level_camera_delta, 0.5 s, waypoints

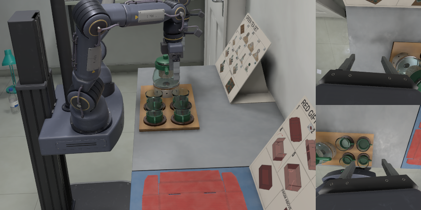R 37 639 1431, 0 100 0, 14 0 -99, 80. L 91 719 1913, 0 100 0, -3 0 -100, 80. Base. Camera 871, -2 48 88, 100 3 0

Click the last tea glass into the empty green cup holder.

done
